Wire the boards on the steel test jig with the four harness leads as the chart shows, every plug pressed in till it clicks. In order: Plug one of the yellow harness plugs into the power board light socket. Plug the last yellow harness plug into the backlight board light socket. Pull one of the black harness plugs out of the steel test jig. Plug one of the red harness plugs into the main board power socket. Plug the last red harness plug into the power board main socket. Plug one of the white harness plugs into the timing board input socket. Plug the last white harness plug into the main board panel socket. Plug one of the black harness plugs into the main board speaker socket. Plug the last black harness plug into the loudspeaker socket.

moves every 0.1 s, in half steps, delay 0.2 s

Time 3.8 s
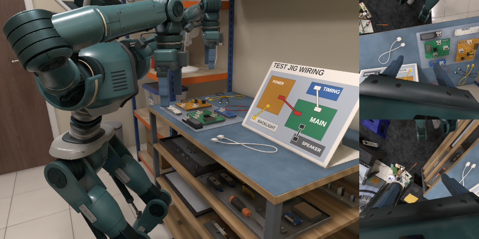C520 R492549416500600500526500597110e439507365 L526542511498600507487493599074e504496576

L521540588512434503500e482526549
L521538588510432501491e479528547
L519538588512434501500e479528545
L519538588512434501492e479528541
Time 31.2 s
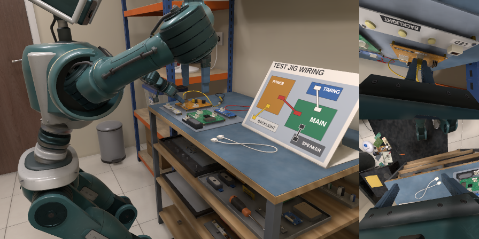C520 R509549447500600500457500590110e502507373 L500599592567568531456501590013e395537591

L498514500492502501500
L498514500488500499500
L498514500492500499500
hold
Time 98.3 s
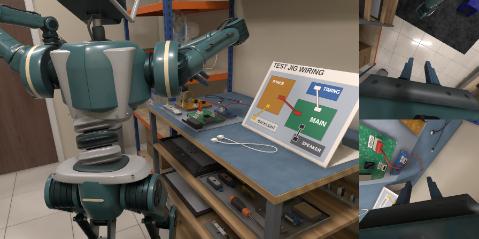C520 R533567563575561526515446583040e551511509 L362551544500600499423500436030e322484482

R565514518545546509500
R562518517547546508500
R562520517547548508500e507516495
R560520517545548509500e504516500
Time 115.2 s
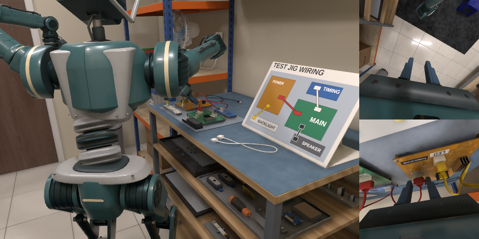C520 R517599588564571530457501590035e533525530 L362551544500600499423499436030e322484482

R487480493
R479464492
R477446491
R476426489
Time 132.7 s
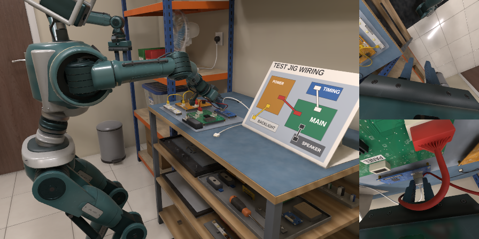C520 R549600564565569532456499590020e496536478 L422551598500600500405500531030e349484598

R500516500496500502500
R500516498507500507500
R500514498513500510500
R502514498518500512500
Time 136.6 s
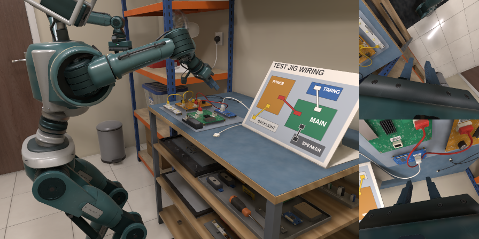C520 R538572557559575529457500590036e497515468 L422551598499600500405500531030e349485598

R415506397463496557500
R411520394463496559500
R409530394463494559500
R416534401466494556500e512522466
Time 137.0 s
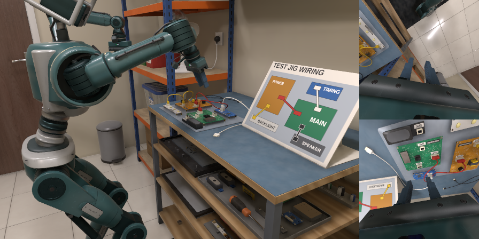C520 R522569538530595510454505589036e498511458 L422551598499600500405500531030e349485598

R427534412470496552500e511524471
R443530430477498541500
R460522454483498528500
R477514475490500515500
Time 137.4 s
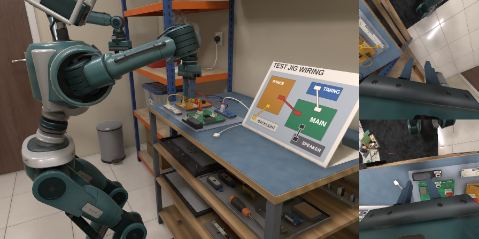C520 R504575517490599487449506586036e501515450 L422551598500600500405500531030e349484598

R491506489495500507500
hold
hold
hold
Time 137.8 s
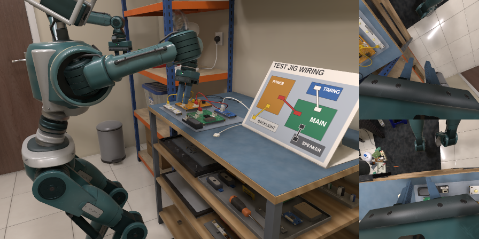C520 R499578510477595479447506585036e502518448 L422551598499600500405500531030e349484598

B500499501
B502495504
B504490509
B505484514
B507479518
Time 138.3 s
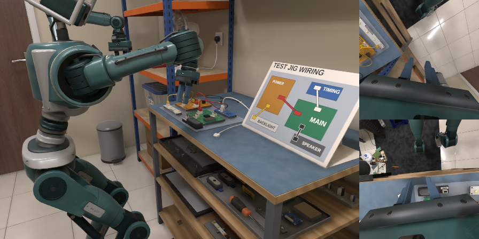C520 R499578510477595479447506584036e502518448 L422551598500600500405500530030e349484598

B509475522
B510472525
B511469527
B512467530
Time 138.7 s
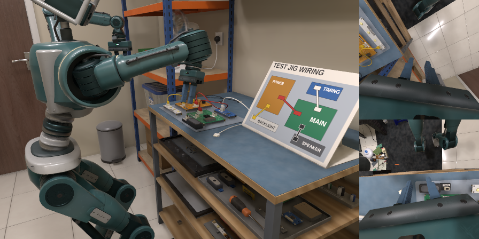C520 R504578510478595478442506582036e511518448 L423551593500600500403500525030e350484589

B513465531
R500502500 B513464532
B513464532
B513465532
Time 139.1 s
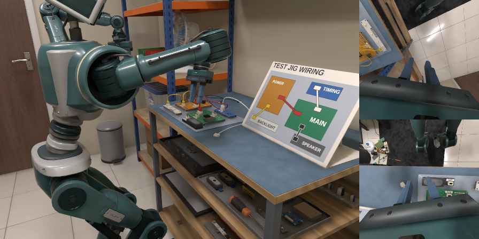C520 R513578510480595476435506576036e526518448 L425551586500600500401500516030e352484575

B513467530
B512469528
B510472525
B508475522
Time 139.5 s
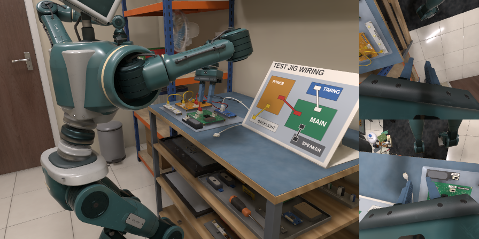C520 R523578511482595474428506570036e541518451 L428551578500600500400500507030e357484560

B507480518
B506484514
B504489509
B501495505
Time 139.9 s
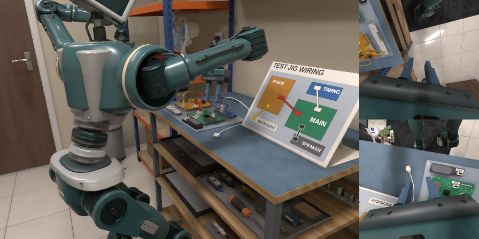C520 R530578512484595473424506565036e552518453 L431551572500600500400500500030e360484550

hold
hold
hold
hold
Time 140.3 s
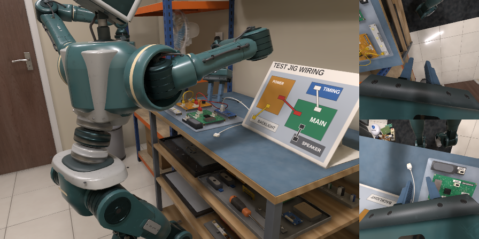C520 R532578512485595473423506563036e555518454 L431551571499600500400499498030e361484547

hold
hold
R501506494492498503500
R506512485483496506500
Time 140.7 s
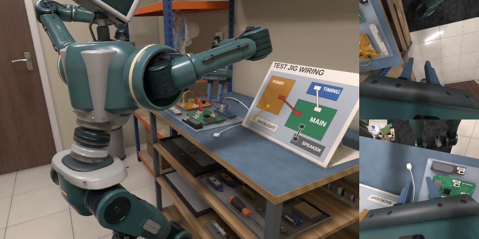C520 R532578512485595473423506563036e555518454 L431551571500600500400500498030e361484547

R511530473474494515500
R514546462469494524500
R515558456468498532500
R513562460470502534500
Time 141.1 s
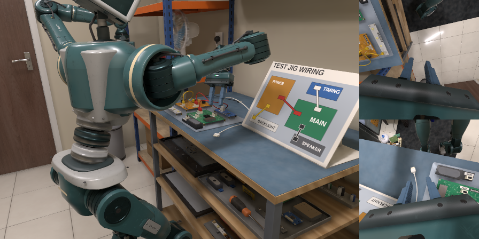C520 R533583508478588459420508560036e554521456 L431551571500600500400500498030e361484547

R509552471479504527500
R504538481490504519500
R501520492
R500506498498502502500
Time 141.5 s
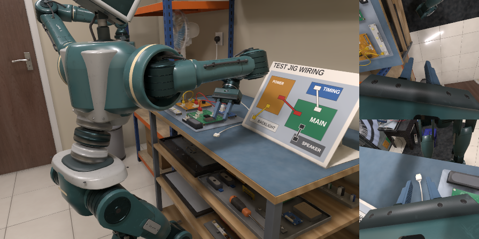C520 R536595500460572444420501560036e555534459 L431551571500600500400499498030e361484547

hold
R500500500
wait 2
R500506496500498500500
R497514490500496500500
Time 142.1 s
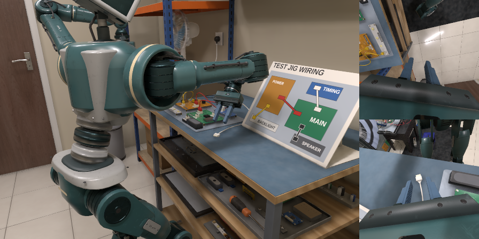C520 R536596500457571444421500561036e555536458 L431551571500600500400500498030e361484547

R492526485500496500500
R490534481500496500500e503510494
R492534481500496500500e503508492
R492530487e502508496
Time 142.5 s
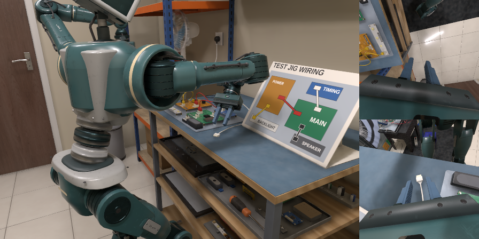C520 R535599498458571443419500559036e556538458 L431551571500600500400499498030e361484547

R495524491500498500500
R498518496
R500510500
R500506500
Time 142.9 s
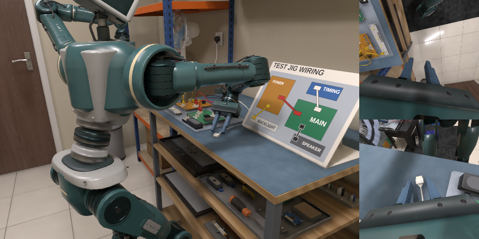C520 R533606494460571442418500557036e556540457 L431551571500600500400500498030e361484547

hold
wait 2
R498500498
hold
hold
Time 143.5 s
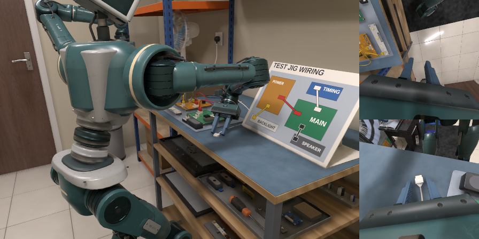C520 R533607494460571442418500557036e556540457 L431551571499600500400499498030e361484547

R500502498
R500504498500500500464
hold
hold
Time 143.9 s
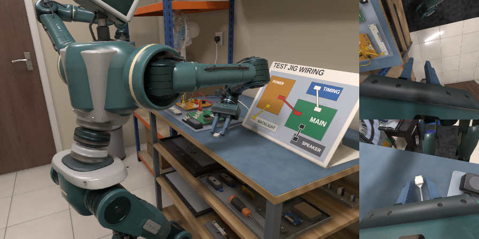C520 R533607494460571442418500557036e556540456 L431551571500600500400500498030e361484547

hold
hold
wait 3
R500494500
R500482504502500498500
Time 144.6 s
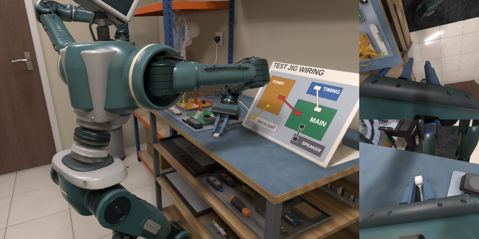C520 R533607494460571442418500557020e556540456 L431551571500600500400500498030e361484547

R502462516509504491500
R501446528516506482500
R504430546525510473500
R505420560532514462500
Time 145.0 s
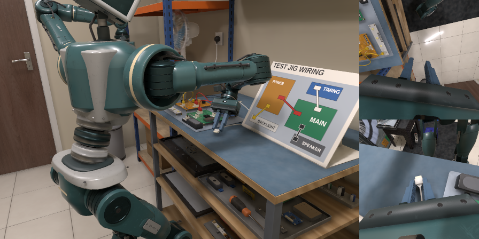C520 R533602496462575446419501559020e556538455 L431551571499600500400499498030e361484547

R506422568537516455500e493422491
R504430570542516451500
R504448566542516449500
R504468564542516449500
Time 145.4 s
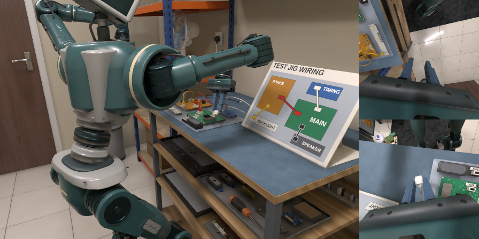C520 R534585509484594470427509568020e556523453 L431551571499600500400499498030e361484547

R504494566544516450500
R504514568544516450500
R503528576544518448500
R504536584544518450500
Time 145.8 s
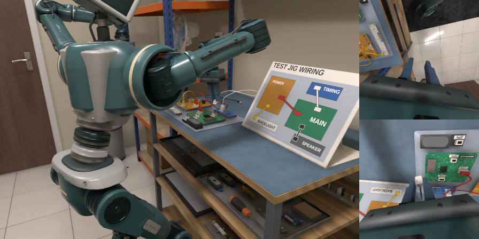C520 R535580524520598501440511579020e553513454 L431551571499600500400499498030e361484547

R504536582541514455500
R503532572534512462500
R502522554525510473500
R502514536516506482500
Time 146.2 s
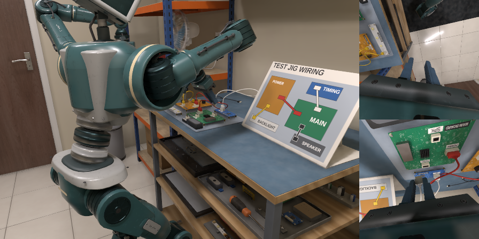C520 R536587541554581525453504588020e546512468 L431551571499600500400499498030e361484547

R502508516509502491500
Re493496507
hold
hold
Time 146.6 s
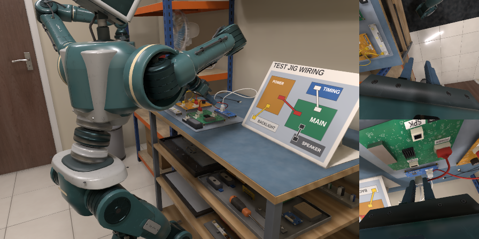C520 R536590548563571531456500590020e540516477 L431551571499600500400499498030e361484547

hold
hold
R502510498498502498500
R502522496
R501532494
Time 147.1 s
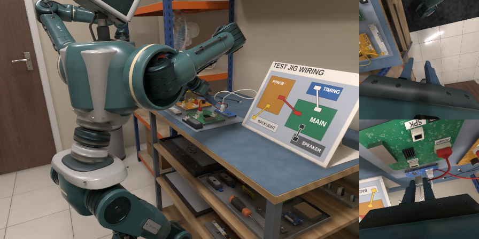C520 R536590548563571531456500590020e540515477 L431551571499600500400499498030e361484547

R501534492
R499528494498500500500
R498516498
R500512500
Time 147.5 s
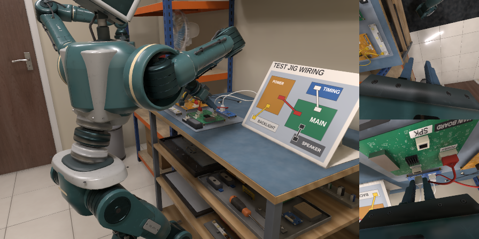C520 R537596546564571530457501590020e540518478 L431551571499600500400499498030e361484547

R500510500
R500508498506500503500
R500508498511500507500
R500510498
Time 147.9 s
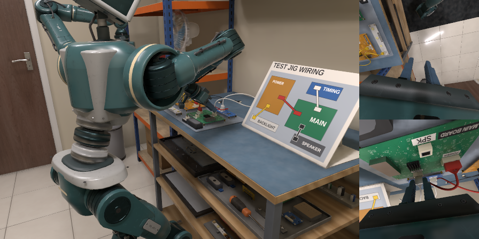C520 R536598546565570530457502590020e539520479 L431551571500600500400500498030e361484547

R500512500496500500500
R498514500483500496500
R498514502477500493500
hold
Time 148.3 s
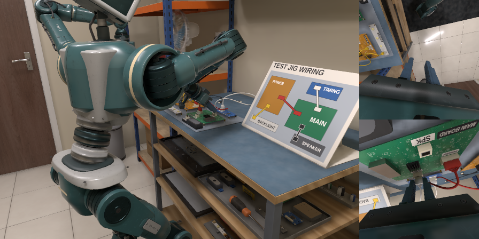C520 R536598546564570533457497590020e540520478 L431551571500600500400500498030e361484547

R500512498498500502500
R502512498507500507500
R502512498507500509500
hold
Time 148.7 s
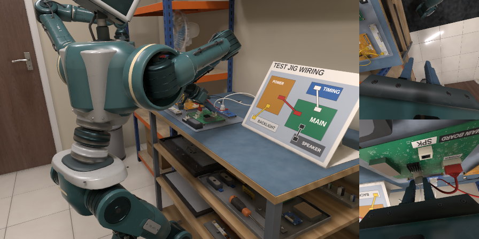C520 R536599547567569526458507590020e537520481 L431551571500600500400500498030e361484547

hold
hold
hold
R500514498509500507500
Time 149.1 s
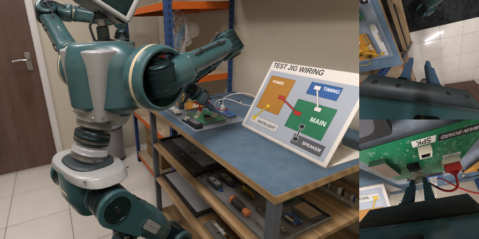C520 R536599546565570529457502590020e539520480 L431551571500600500400500498030e361484547

R502516496518500512500
hold
R500516498497500504500
R500518500486500498500
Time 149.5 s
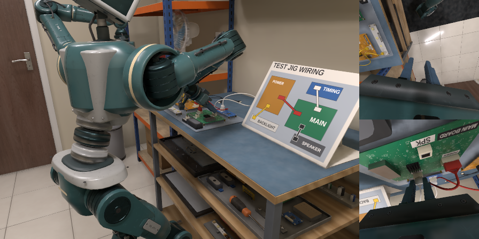C520 R536599546563569535457494590020e541521477 L431551571500600500400500498030e361484547

R498516500481500494500
R498512500479500494500
R498512500477498495500
R498512500
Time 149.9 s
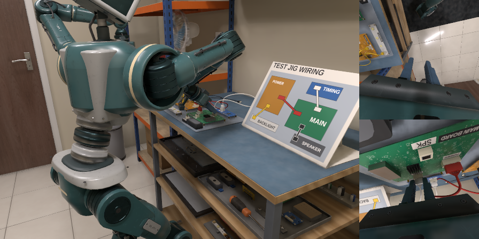C520 R536600546565569530458500591020e539521480 L431551571500600500400500498030e361484547

R500514500496500502500
R500514498507500507500
R500514498513498510500
R500514498518498512500
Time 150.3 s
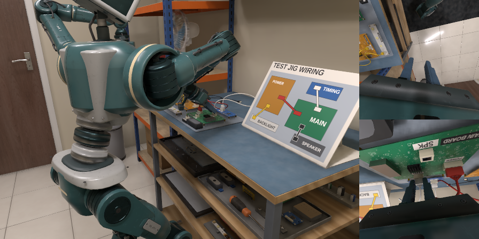C520 R536600546568569525458509590020e537521482 L431551571500600500400500498030e361484547

R500514496518500514500
hold
R500514498498500504500
R500514498490500499500
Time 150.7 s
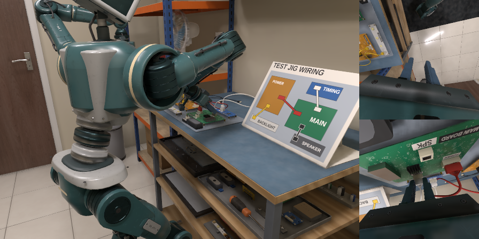C520 R536600546563569535457495590020e541521478 L431551571500600500400500498030e361484547

R500514500481500496500
R498514500477500493500
R498514500477500493500
hold
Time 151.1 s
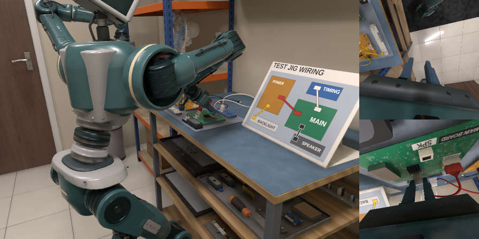C520 R536600546565570531457500590020e539521479 L431551571500600500400500498030e361484547

R500514500497500504500
R500514498507498507500
R500514498513498510500
R500512496518500514500
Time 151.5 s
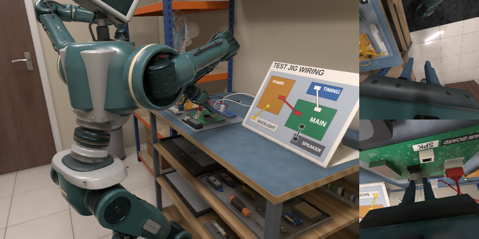C520 R536600546568569525458509590020e537521482 L431551571500600500400500498030e361484547

R500512496518500514500
R500512498505500505500
R500512498490500499500
R500512498488500497500
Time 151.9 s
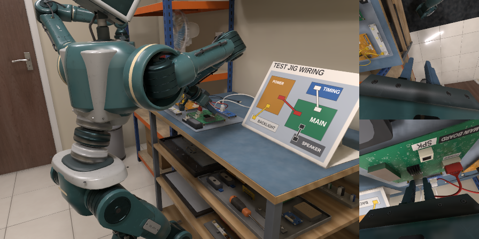C520 R536600546563569535457494590020e541521478 L431551571500600500400500498030e361484547

R500512498490500499500
hold
hold
hold
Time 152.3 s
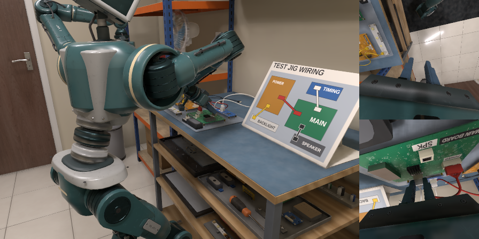C520 R536600546565569531457500590020e539521480 L431551571500600500400500498030e361484547

R500508498
R500504500
R502500500
R502496500
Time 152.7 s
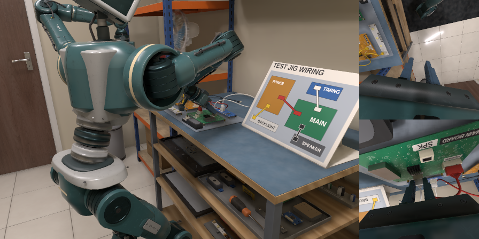C520 R536600546565570530457501590020e539521480 L431551571500600500400500498030e361484547

hold
hold
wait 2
R502496500500502498510
R502496500500502498508
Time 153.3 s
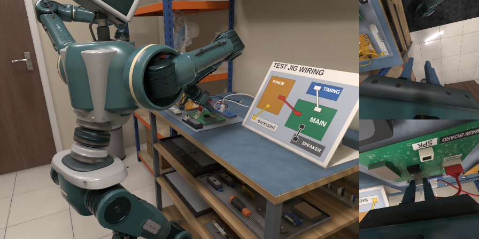C520 R536600546564571530457501590020e539521479 L431551571499600500400499498030e361484547

hold
hold
R498500500500500500503
R496498498
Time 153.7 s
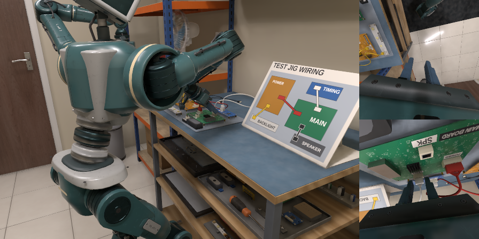C520 R537600546565571529457502590030e539520479 L431551571500600500400500498030e361484547

R492492497
R487484493
R483470492
R481452490
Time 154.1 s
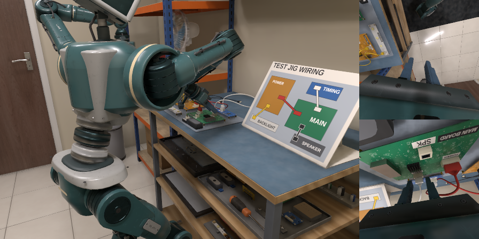C520 R535598546565571529457502590033e539520480 L431551571499600500400499498030e361484547

R477434491
R476420489
R481416490
R485418492
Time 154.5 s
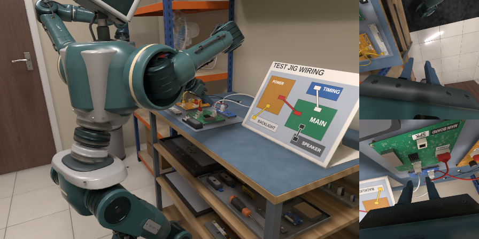C520 R531586544564571529457501590033e538514478 L431551571499600500400499498030e361484547

R489434495
R494454497
R496474498
hold
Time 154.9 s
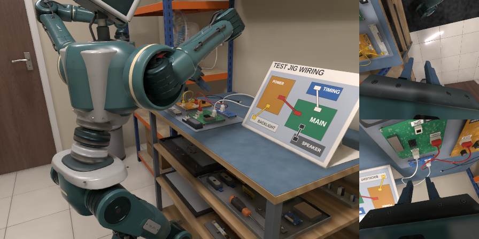C520 R528570542564571529457501590033e537504473 L431551571500600500400500498030e361484547

hold
hold
hold
R509502493500492496500
R522506481497486492500
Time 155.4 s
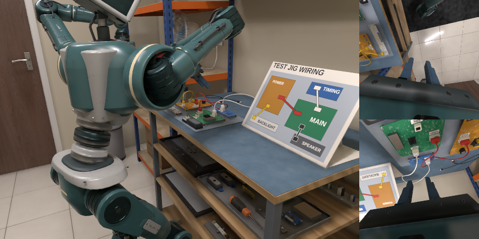C520 R527568542565571529458501591033e537502473 L431551571499600500400499498030e361484547

R538506461495478489500e527486452
R550504444492472485500
R559496422486470486500
R561488406480470488500
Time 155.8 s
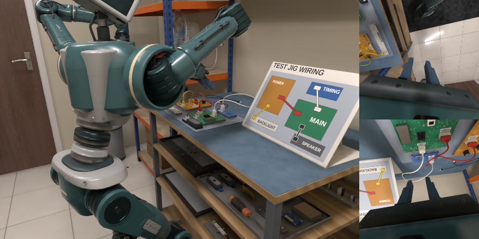C520 R533569536565567535446507584033e541501467 L431551571500600500400500498030e361484547

R556474395475476497500
R547462390472486503500
R537454387471496512500e505486356
R528450384470502520500e494496364
